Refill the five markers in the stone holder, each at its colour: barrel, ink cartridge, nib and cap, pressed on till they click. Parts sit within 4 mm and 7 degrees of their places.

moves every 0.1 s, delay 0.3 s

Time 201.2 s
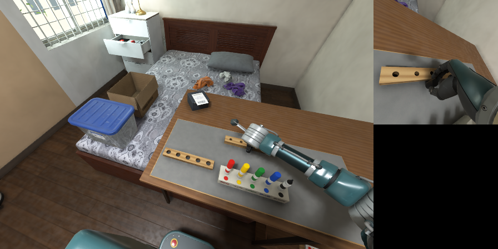C549 R577649344500600500579500561020t515528624i523564625m506563626r490540566l479539560e604586260

R514471458500505500500t501511498i499497499m499495498r500500499l500500498
R515481452500506501500t502518496i499494498m499492497r500500497l501500497
R516489448499506501500t502517495i499492497m499492497
R517491448499505500500t501516495i498490497m500491497r500500497l501501497
R517492449499505500500i498490497r500500497
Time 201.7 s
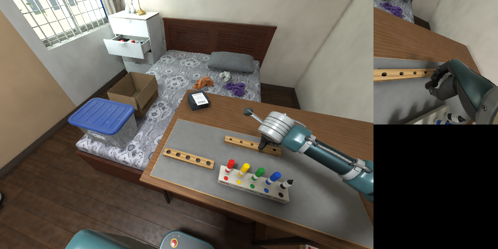C549 R582626331500600500581499558017t515529624i524561625m506561625r490540565l478539559e614575251

R516492450499505500500l500500498
R513493459500505500500r500500497l500500498
R509495470
R504497484499502500500t500514496i499492497m500493497r500501497l500501498
Rt500511497i499493498m500495498l500501498
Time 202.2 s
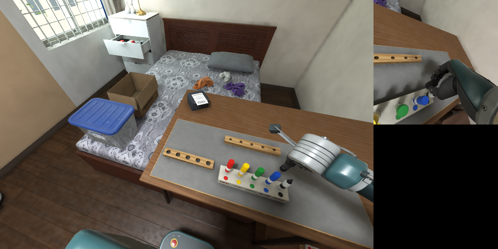C549 R591621304499600500587500550015t516530624i524560626m506560625r490540561l479540555e621568226

Rl500501498
Rr499501498
R499501499500500499500l500501499
R500508500501500498500
R500516500502500497500
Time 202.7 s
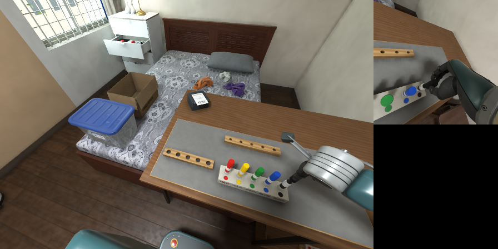C549 R594620296499600499589501547015t515530624i524560626m507560625r490541557l478541552e622565217

R500519500502500497500
R499518499
R499515499
R498512499e501498500
R498507499e501497500
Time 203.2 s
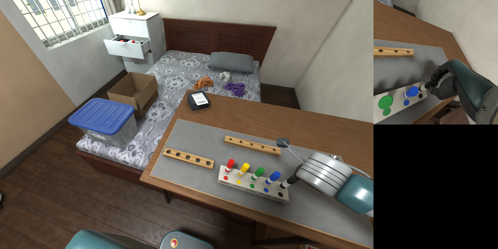C549 R595626296503600501588497546015t515530624i524560626m507560625r490542556l478542551e621567218

Rt501514496m499494497r500501500e500500499
Rt501515495i498492497m499493497
Rt502517495i498491497
hold
Rt501513497i499493498m500494498
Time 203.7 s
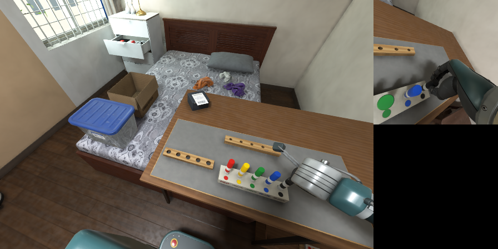C549 R595630297503600502588496546015t515530624i524560626m506560625r490542556l478542551e622568219

R498502499t500504499i500498499m500498499
R499500499t500499500i500501500m500501500
Rt500499500
Rt500498500i500502500m500502500
Rt500498500i500503500m500503500
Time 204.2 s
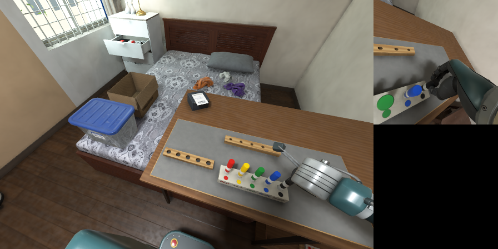C549 R595630297503600502588496546016t515529624i524560625m506560624r490543556l478542551e622568219

R498497499t500495500i500508500m500507500r500499501l500499501
R498490499t500495500i500508500m500507501r500499504l500500503
R498482500t501497500l500499504
R497482500499500501500m500503500r500499507l501497504
R497485499498500503500t500504500i500496500m501497500r500499507l501498506
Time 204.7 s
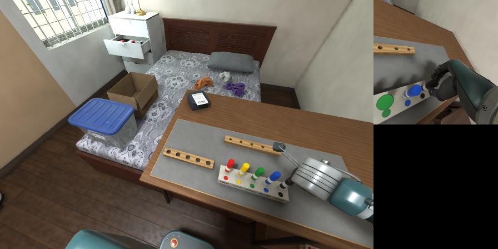C549 R595629296503600502588497546026t514525624i524566625m506566625r490542557l478541552e621568218

R498491499t500505500i500495500m501495500
R498495499t500505500i500495500
Rt500504500i500495500m500495500
Rt500504500i500495500m500495500
R499499500i500495500m500495500
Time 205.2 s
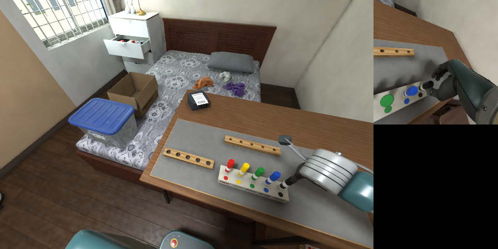C549 R594622296500600500588500547024t515527624i524566625m507566625r490540566l478539559e622565218

Rt500503500i500494500m500495500
Rt500504500i500495500m500495500
Rt500504500
Rt500504500
Rt500504500
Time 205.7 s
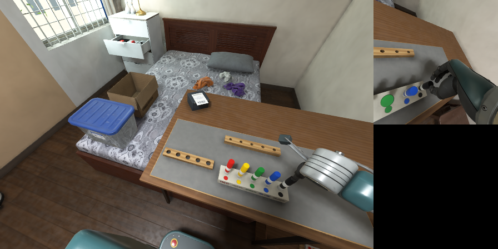C549 R594622296500600500588500547012t515532624i524558626m507559625r490541566l478539560e622565218

R499500499t500503499i499497499m499498499r500500499
R498503499t499500500i500499500m499500500r500499500
R498506498t500501500
R499511498499500500500i500501500m500501500
R499515499i500501500
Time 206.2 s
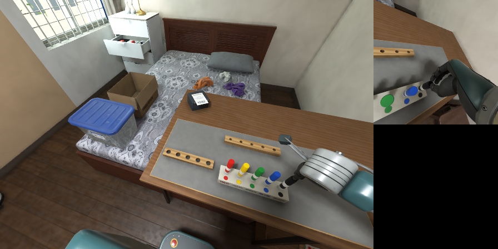C549 R594622296500600500588500547002t515537624i524555625m506555625r490541566l478539560e622565218

R498516499r500501500
R498518498m501501501
R498518497m501502501
R498517496t500505499i500502501m500500501r500500499l500500499
R498507497t501507498i500501500m500499500r500500497l500500497
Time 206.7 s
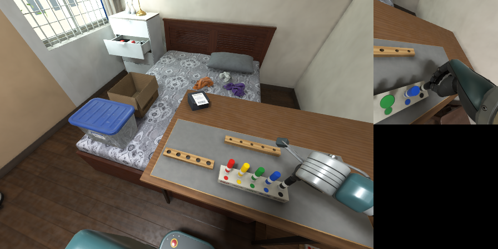C549 R595626297501600501589498546001t515537624i523552624m506554624r490540566l479539560e622567219

R496497498497499502500
R484492503499496501500r500500497
R470489508500492500500i500499500r500500497l501501498
R466494509500491500500t499495501i500502501m500502501r500500502l501500502
R471503508500492500500r500500502l500500502
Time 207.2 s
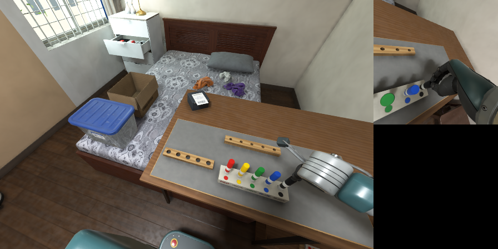C549 R593624296500600499588501547000t516542623i523554624m506554624r490540564l478539557e621566218

R483511504r500501503e498505511
R494516500t500498501r500500502l500500502
R499515499500500500500i501501501
R499518497i501503501m500502501
R499518497t501505499i500502501m500500501r500500499l500500499
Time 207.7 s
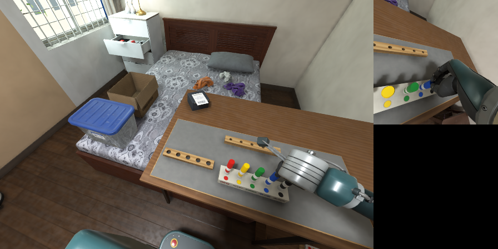C549 R581625300500600500582500558001t515538624i523554624m506555624r490541565l478539558e620571228

R499516497t501509497i500499500m500499500r500500497l501500497
R500507497t502511496m500498499
R497497498497499501500t501509497m500499500r500500497l501501497
R485492503498496500500t501505499i500501501m500501501r500500497
R471490508500493500500t500502500m500501501l500500498
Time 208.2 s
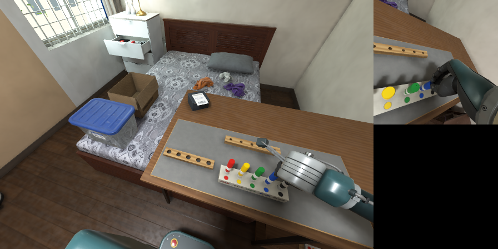C549 R582626301501600502582499558000t515538624i523552623m506552623r490540564l479539558e621571229

R467495508500491500500t500495502i501503501m500503502r500501503l500500502
R472502507500492500500m500503501r500500505e495504520
R484510504l500500503e496505511
R495515501500499500500
R499516498l500499501
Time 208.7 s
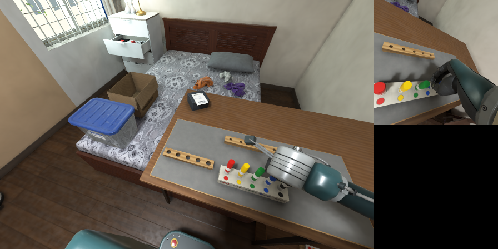C549 R570623303500600499575501566000t515541624i524555625m506554625r490541563l479540556e619573236

R499518497
R499517498m501503503l500499501
R500515499i499500500
R500506499t500501500m500505503
R498496499498499500500t500505499i499497499m500503502r500500499l500500499
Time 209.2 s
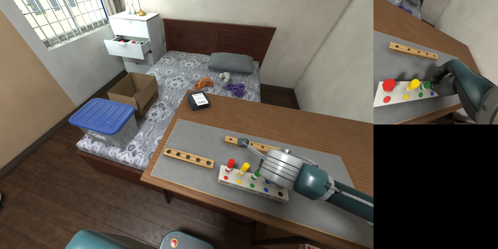C549 R568626305500600501573499568002t515538624i524556625m506553622r490540566l479539559e618576240

R485491504499496500500t501509497i499495498m500501500r500500497l501501498
R471489508501493500500t501510496i499494498m500498499l501501497
R467494509501492500500t500496501i501502501m500500501r500500501l500500501e490504526
R472503507500492500500e491503521
R484511504
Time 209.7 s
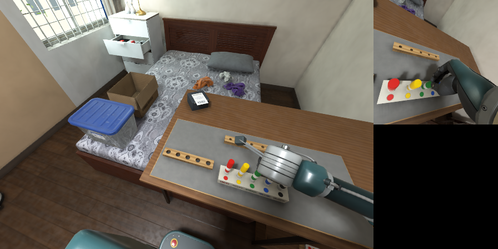C549 R563623305500600499570501571000t516543623i523553624m506555624r490540564l479539558e616576241

R495515501
R499516498
R499519496m500502501
R499519496i501504502m501503502
R500517496i501505502m501504502
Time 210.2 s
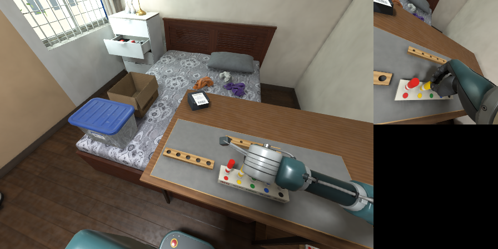C549 R555625309500600501564499577000t515538624i523553624m506554624r490540566l478539559e613578251

R500507497i501506502m501505503
R497497497497499500500i501507502
R485492502498495500500i501507503m500505503
R472491507499492500500i500503502
R468495508500492499500i500498499m500499499e486502526
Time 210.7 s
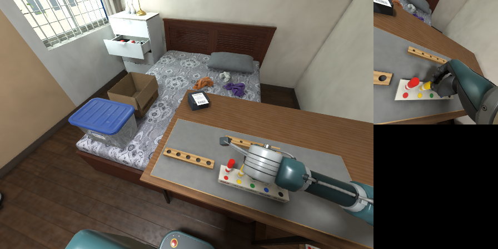C549 R555625309500600500564500577001t515538624i523554625m507555625r490540566l478539559e613579251

R473503507500493500500i499496498e488503519
R485511503500496500500i500497499m500497499e494505507
R495515500
R498516498
R498519497
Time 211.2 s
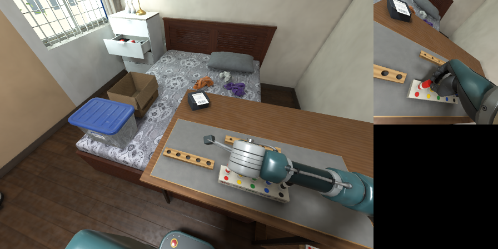C549 R542624312500600499554501584004t515538624i524556625m507557626r490540566l478539559e607580261

R499519497i501504501m500503501
Rt500501500i501505502m500504502
Ri501506502
Ri501506502m500504502
Ri501507503m500505503
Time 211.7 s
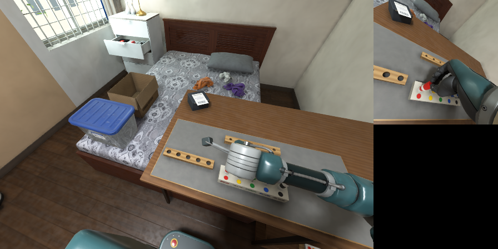C549 R542625314500600502554498584001t515537624i523552624m506553624r490540566l478539559e607582262

Ri502507503
R499517496i502508503m500505503
R499508496
R500497496497499500500t501497500i502512503m501509503
R503483495498498500500t500490500i501518502m500515502
R507471493499496500500t500486500i501522500m500520500
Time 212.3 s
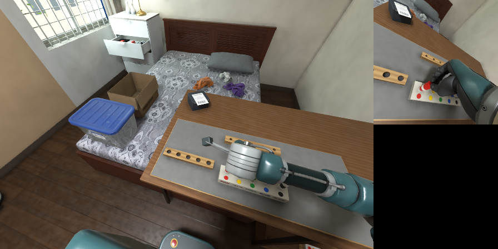C549 R542625313500600502554498584001t515538624i523553624m506555624r490540566l478539559e606582262

R513472488500491500500t500483500i499514499m500515499
R519479485500486500500t500482500i499511499m500512499e527475460
R523483483500484500500t500482500i499510499m500512499
R522485484500484500500t500482500i500513499m500514499
R513490490500490500500t500482500i500516500m500516500
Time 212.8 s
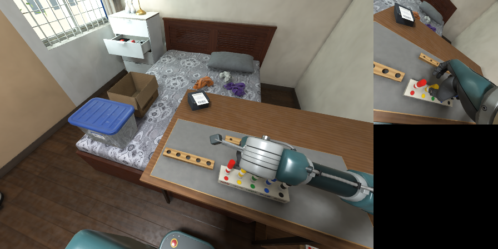C549 R547615309500600500544500590040t515522624i524578626m506577626r490540566l478539559e611576257

Rt500482499i500515500m500517500
R498500501t500485498i500511499m500515500
Ri500508498
hold
Rm500501500
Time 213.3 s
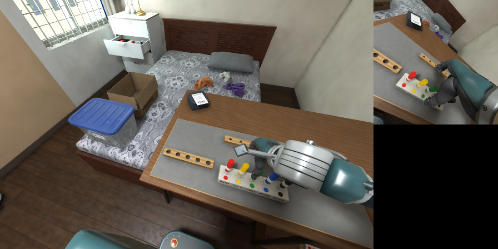C549 R554610304500600499528501596091t515494624i524600626m506600626r490540566l478539559e619567239

hold
hold
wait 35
R498498500
R495490503
R492480507
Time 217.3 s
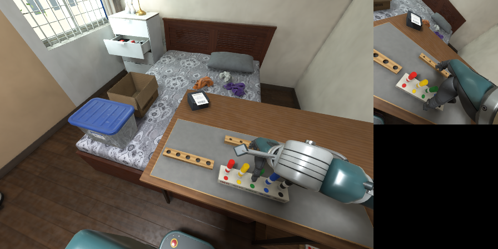C549 R554610304500600499528501596096t515488623i524606624m506607625r490540566l478539559e619567238

R489470512
R488465514
R489470512
R492478507
R495488503
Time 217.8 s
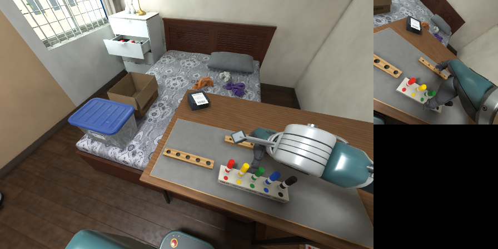C549 R551600308500600499528501596096t515488623i524606624m506607625r490540566l478539559e618565245

hold
hold
hold
hold
hold
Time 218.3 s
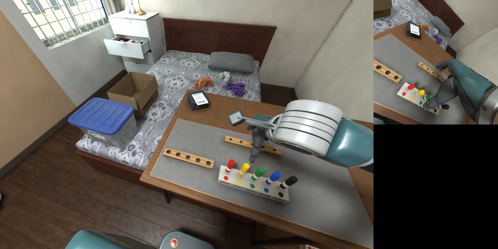C549 R549592311500600499528501596096t515488623i524606624m506607625r490540566l478539559e615561252

hold
hold
hold
hold
hold
